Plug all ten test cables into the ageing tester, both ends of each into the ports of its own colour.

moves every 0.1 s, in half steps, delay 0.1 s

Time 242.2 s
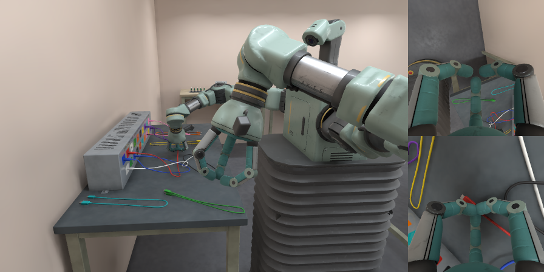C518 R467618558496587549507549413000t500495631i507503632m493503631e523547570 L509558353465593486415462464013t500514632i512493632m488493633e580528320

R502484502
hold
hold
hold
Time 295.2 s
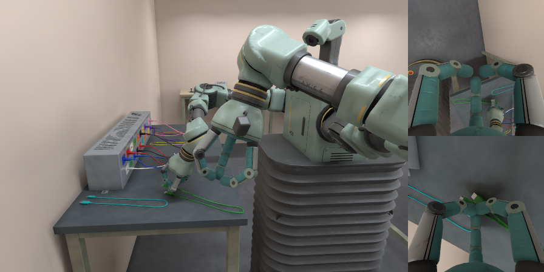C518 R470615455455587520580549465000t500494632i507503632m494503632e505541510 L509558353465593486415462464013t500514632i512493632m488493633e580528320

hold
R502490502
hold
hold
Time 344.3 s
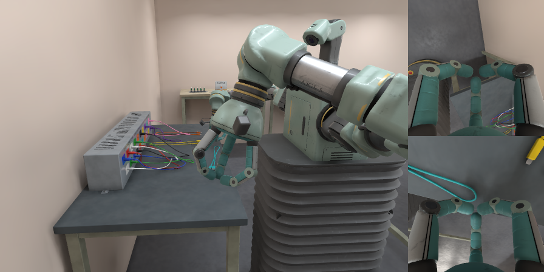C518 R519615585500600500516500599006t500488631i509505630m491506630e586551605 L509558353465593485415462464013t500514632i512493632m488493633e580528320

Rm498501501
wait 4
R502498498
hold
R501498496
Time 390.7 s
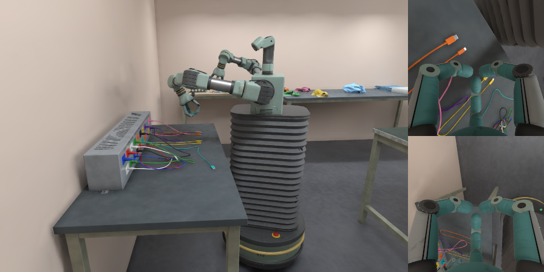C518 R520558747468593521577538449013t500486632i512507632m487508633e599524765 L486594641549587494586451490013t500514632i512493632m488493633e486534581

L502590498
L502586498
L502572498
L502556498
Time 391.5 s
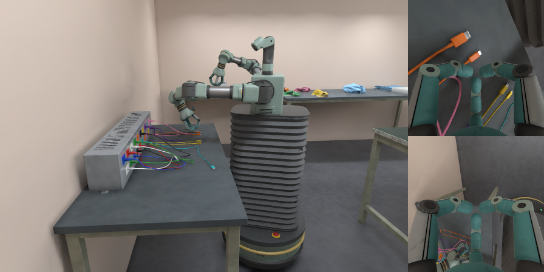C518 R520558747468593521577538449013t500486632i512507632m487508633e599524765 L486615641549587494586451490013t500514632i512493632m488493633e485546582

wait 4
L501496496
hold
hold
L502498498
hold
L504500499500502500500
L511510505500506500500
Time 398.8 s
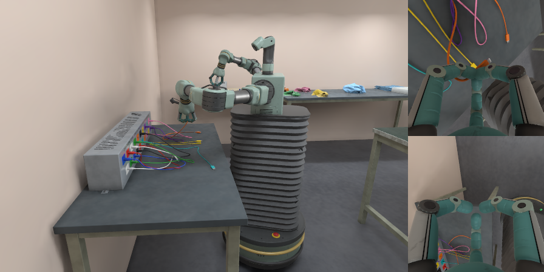C518 R520558747468593521577538449013t500486632i512507632m487508633e599524765 L475590598495585553490447584000t500505631i506497632m493497632e514545505

L447498485500452502500
L447500485500450502500
L447502485502450500500
L450504487502452500500
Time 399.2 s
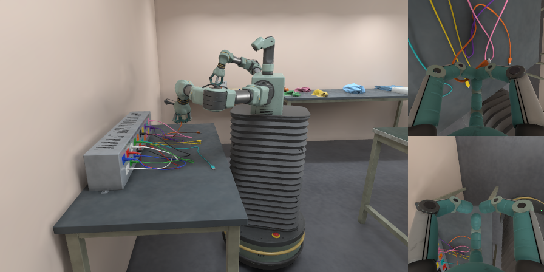C518 R520558747468593521577538449013t500486632i512507632m487508633e599524765 L467590595482584550470446579000t500505631i506497632m493497632e514545505

L450508489502452502500
L448512491500452502500
L448516491500450502500
L451520493500450500500
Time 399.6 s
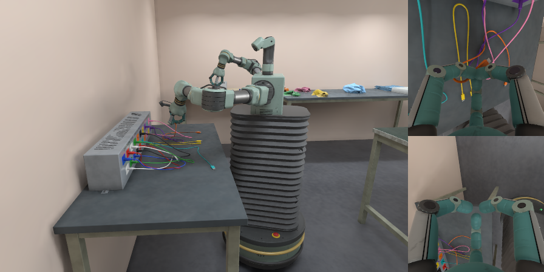C518 R520558747468592521577538449013t500486632i512507632m487508633e599524765 L456592593466584543447446565000t500505631i506497632m493497632e511545508

L453522494500450502500
L455526496500450502500
L457530498500452502500
L460536500500452502500
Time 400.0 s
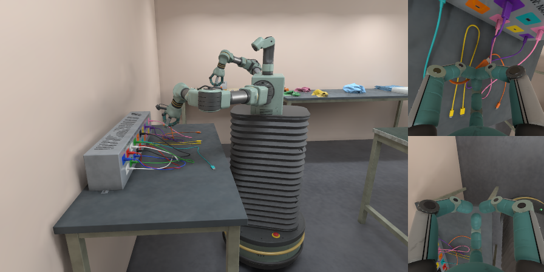C518 R520558747468593521577538449013t500486632i512507632m487508633e599524765 L448596592456584532432445549000t500505631i506497632m493497632e508547511

L462538503500452502500
L464538503500450502500
L466536505500450502500
L470534504500450502500
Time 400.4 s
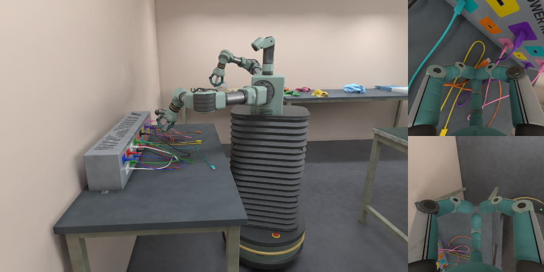C518 R520558747468593521577538449013t500486632i512507632m487508633e599524765 L440603592447583517420445524000t500505631i506497632m493497632e501550520

L470532504500452500500e464510558
L464532503500464500500e469512553
L456532502500478502500e476516544
L457526498500490502500
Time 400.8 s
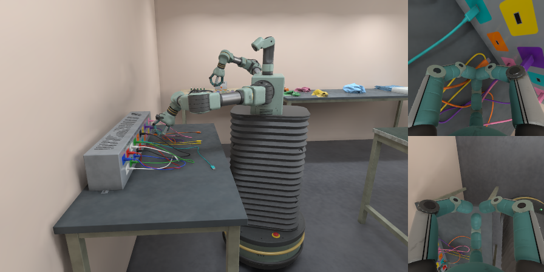C518 R520558747468593521577538449013t500486632i512507632m487508633e599524765 L434609592445583504417445505000t500505631i506497632m493497632e497552526

L463516497
L477504497
L490500497
hold
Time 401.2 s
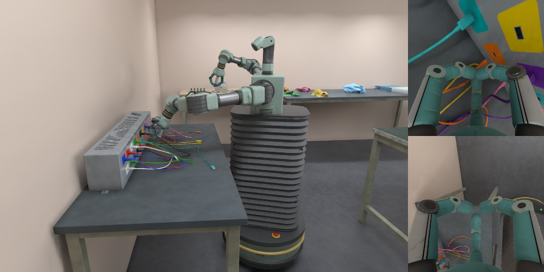C518 R520558747468593521577538449013t500486632i512507632m487508633e599524765 L427612592444583501417444501000t500505631i506497632m493497632e495554530

hold
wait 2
L498498500
L496496501
L494496501
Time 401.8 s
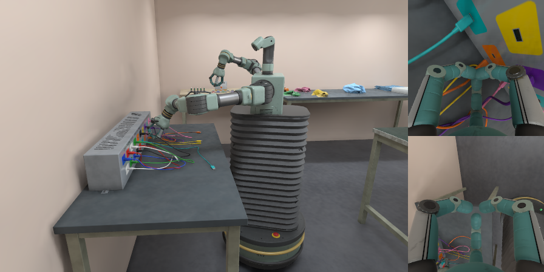C518 R520558747468593521577538449013t500486632i512507632m487508633e599524765 L427613592444583501417444501000t500505631i506497632m493497632e495554530

L492496499
L492496499
L492498499
L494500501
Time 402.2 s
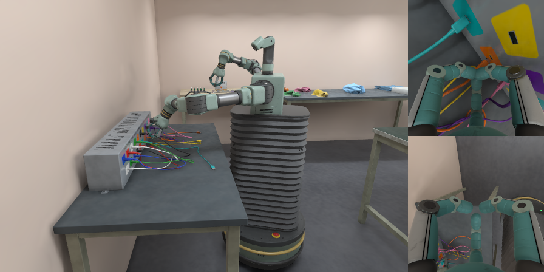C518 R520558747468593521577538449013t500486632i512507632m487508633e599524765 L425612592444583502417444501000t500505631i506497632m493497632e494554531

L496502503
L497504505
L497506505
L496504503
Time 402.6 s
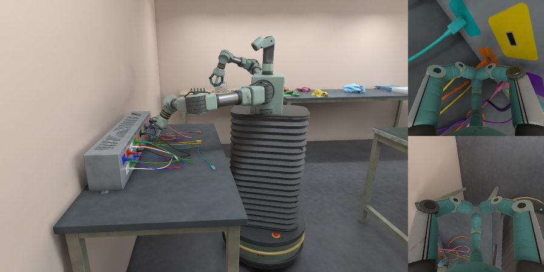C518 R520558747468593521577538449013t500486632i512507632m487508633e599524765 L424613593444583502417444501000t500505631i506497632m493497632e494554532

L494500499
L492496497
L491494495
L489492495
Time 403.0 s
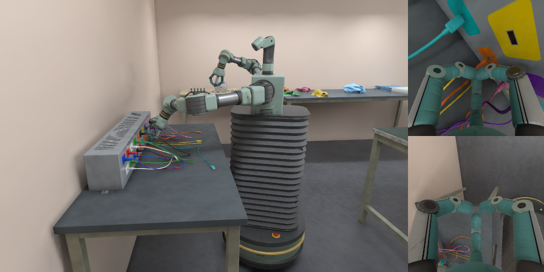C518 R520558747468592521577538449013t500486632i512507632m487508633e599524765 L424614593444583501417444501000t500505631i506497632m493497632e493555533

L487490494t500485487i478512478m523512478
L485492494t500488490i481511483m520511482
L483494492t500490492i483509486m518509486
Lt500492494i486508489m515508489
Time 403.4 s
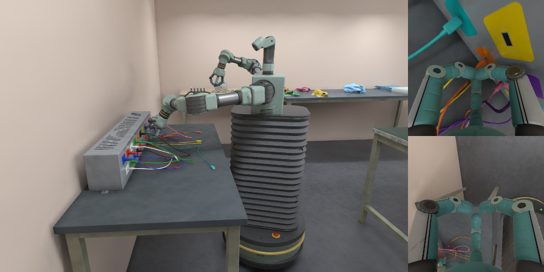C518 R521558747468592521577538449013t500486632i512507632m487508633e599524765 L423613594444583502417444501000t500505631i506496632m493496632e493555533

Lt500495496i490506493m511506493
Lt500498498i493505496m508505496
Lt500499499i495504497m506504497
hold
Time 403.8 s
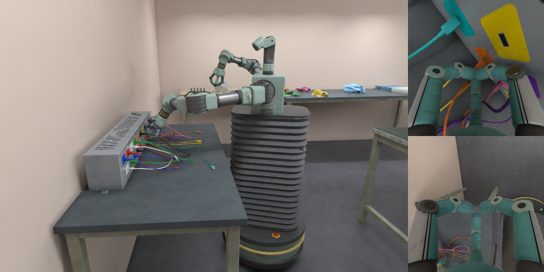C518 R521558747468592521577538449013t500486632i512507632m487508633e599524765 L423612594444583502417444501000t500505632i506495633m492494633e493555534

Lm507506496
L489498491
hold
L487498492499498506500
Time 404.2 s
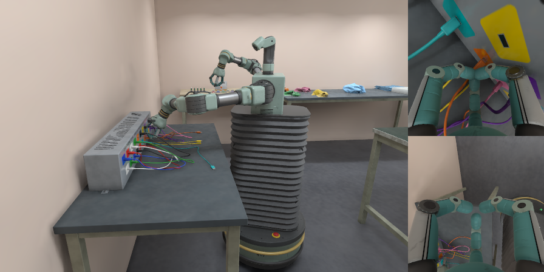C518 R520558747468592521577538449013t500486632i512507632m487508633e599524765 L423612594444583502417444501000t500505632i506495633m493493634e493555534

L483498492499498510500
L479498491500500514500
L474496489500500512500
L470494488499500510500
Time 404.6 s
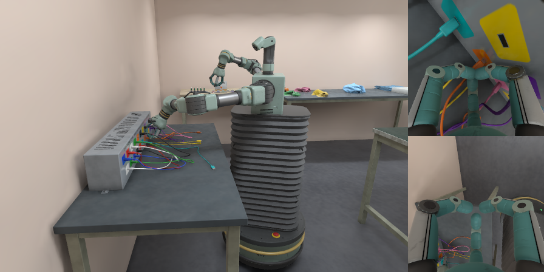C518 R520558747468592521577538449013t500486632i512507632m487508633e599524765 L422613594441581501419441501001t500505632i506495633m494489634e493555533

L470494488
L470496490
L477498491
L484496490
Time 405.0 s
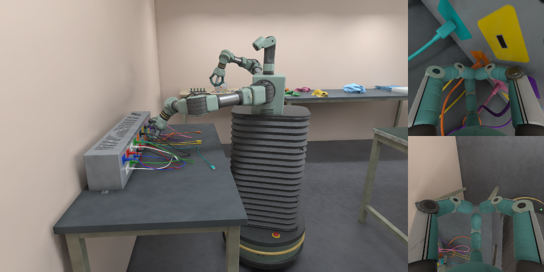C518 R521558747468592521577538449013t500486632i512507632m487508633e598524765 L421613594437578502422437502003t500505632i506495633m495485634e494557533

L495496491m504515495
L501496492
L505496491
L503494494500498500500
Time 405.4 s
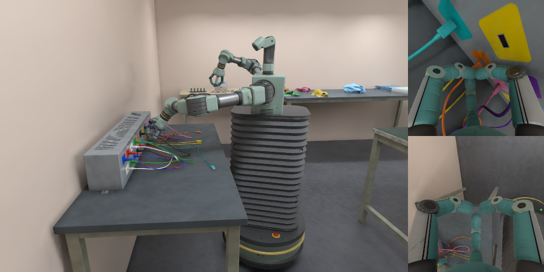C518 R520558747468593521577538449013t500486632i512507632m487508633e598524765 L421613594437578502422437502003t500506632i506496633m495486634e494557532

Lt500497498i494504496m505513495
Li495503496m504511495
Lm504510495
Li494504496m505510495
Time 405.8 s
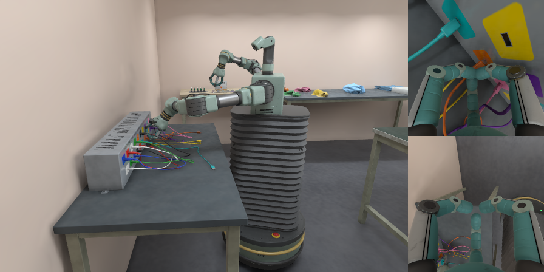C518 R520558747468592521577538449013t500486632i512507632m487508633e599524765 L422613593437578501422437501000t500506632i506496633m495490633e494556532

Lt500496497i493504495m506510494
L497496494i492505495m506511494
L503494495t500495497i492505494m507511493
L512494496t500495496i491505493m508511492
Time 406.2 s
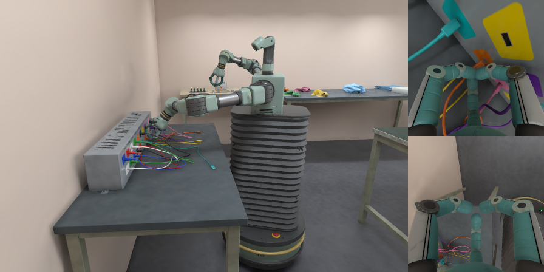C518 R520558747468593521577538449013t500486632i512507632m487508633e599524765 L422613593437578501422437501000t500506632i506497632m496491633e494556532

L516496496t500494496i490505493m508511492
L520498497500500498500t500493495i489505492
L522496495501500490500t500494496i490505493
L522494495501500482500
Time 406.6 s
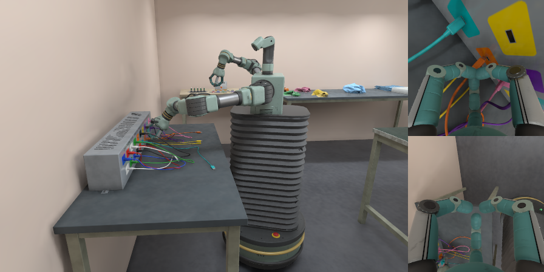C518 R520558747468593521577538449013t500486632i512507632m487508633e599524765 L425613593438579501421438501000t500506632i506497632m496494633e495556531

L516494496502500484500t500493496i489505492m509509492
Lt500493495m510509491
Lt500492495i488506491
Lt500492494i487506490m511510490
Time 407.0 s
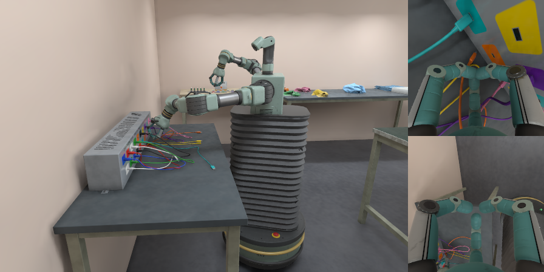C518 R520558747468592521577538449013t500486632i512507632m487508633e599524765 L427613592444583501417444501000t500506632i506497632m496494633e495554530

Lt500491494m511510489
L506496499500498500500t500493495i489505492m509508491
L516490500500492498500t500499497i495501495m503505494
L529484504499484496500t500508500i504496499m493500499
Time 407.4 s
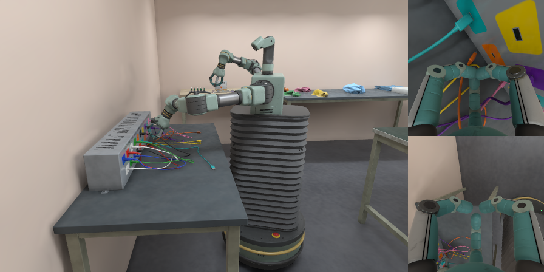C518 R520558747468593521577538449013t500486632i512507632m487508633e599524765 L427612592444583501417444500000t500506632i506497632m496494633e495554531

L536480509501474492500t500513501i510492500m487496500
L540482515501468490500t500512502i510492501m488495501
L537484519501462490500
L535488521500462488500i504498501
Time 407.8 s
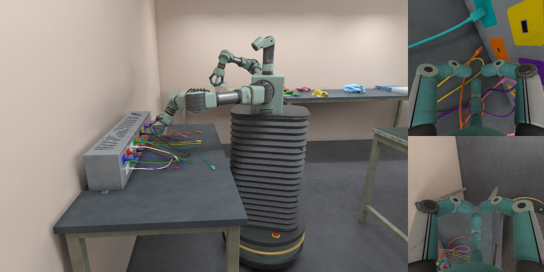C518 R520558747468593521577538449013t500486632i512507632m487508633e599524765 L434610594449586492415449485022t500519633i516490632m484491633e492551535

L529490520502460488500
L525490519504460487500
L520492515505460489500t500499500
L516494512505464489500i499501500m501500500
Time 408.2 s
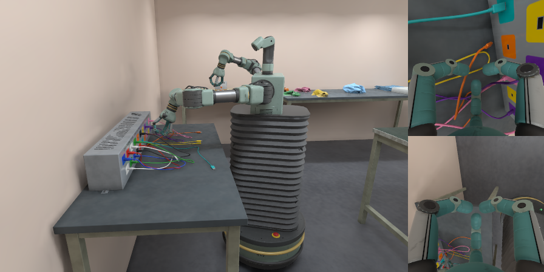C518 R520558747468593521577538449013t500486632i512507632m487508633e599524765 L439608598459589482418455464024t500520633i517490633m482490633e489549543

L509496507503476494500
hold
hold
hold
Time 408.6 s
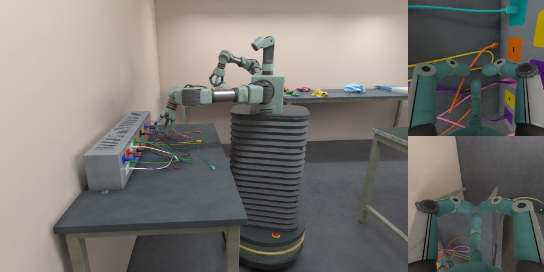C518 R520558747468593521577538449013t500486632i512507632m487508633e599524765 L440608599463591479421458455023t500519633i516490633m483490633e488548546

L492504489
L481510478498502502500
L467520468498504502500
L463526465
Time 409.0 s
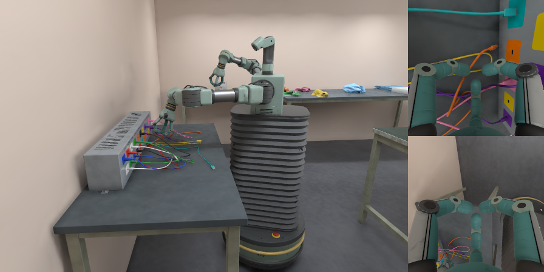C518 R520558747468593521577538449013t500486632i512507632m487508633e599524765 L438609597463590479421457456022t500519633i516491633m483490633e488549545

L465532468500504502500
L472532476500504502500
L484528484
L491522493t500496500i497502500m504502500
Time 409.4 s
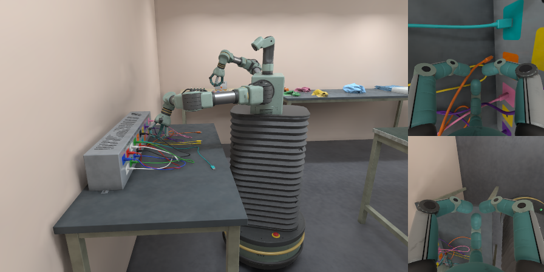C518 R520558747468593521577538449013t500486632i512507632m487508633e599524765 L431616592462590480420457458022t500519633i516491633m483490633e489553543

L498512498t500495500i496503500m504503500
L502506500i496503500m504503500
L504502499t500496500i496503500m505503500
L506500499t500496500i496502500m505503500
